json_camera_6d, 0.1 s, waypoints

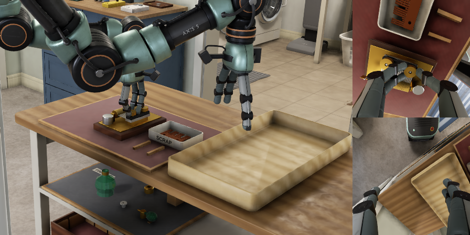R 121 -17 1230, -4 93 38, -26 -37 89, 126, tips 0 -75 146, 12 74 147, -12 74 147. L -129 -21 1694, -5 93 37, -43 32 -85, 17, tips 0 17 145, 12 -17 146, -12 -17 146. Base. Camera 693, 4 -93 -37
{"right": {"position": [0.121, -0.017, 1.230], "rotation": [-0.964, 0.059, -0.259, -0.262, -0.373, 0.890], "gripper": 0.126, "thumb": [0.000, -0.075, 0.146], "index": [0.012, 0.074, 0.147], "middle": [-0.012, 0.074, 0.147]}, "left": {"position": [-0.129, -0.021, 1.694], "rotation": [0.903, 0.198, -0.381, -0.427, 0.321, -0.845], "gripper": 0.017, "thumb": [0.000, 0.017, 0.145], "index": [0.012, -0.017, 0.146], "middle": [-0.012, -0.017, 0.146]}, "base": [0.000, 0.000, 0.000]}

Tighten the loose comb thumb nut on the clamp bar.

{"right": {"position": [0.121, -0.017, 1.230], "rotation": [-0.963, 0.064, -0.262, -0.267, -0.370, 0.890], "gripper": 0.126, "thumb": [0.000, -0.075, 0.146], "index": [0.012, 0.074, 0.147], "middle": [-0.012, 0.074, 0.147]}, "left": {"position": [-0.129, -0.021, 1.694], "rotation": [0.602, 0.326, -0.729, -0.797, 0.194, -0.572], "gripper": 0.002, "thumb": [0.000, 0.008, 0.141], "index": [0.012, -0.009, 0.144], "middle": [-0.012, -0.008, 0.143]}, "base": [-0.001, 0.001, 0.000]}
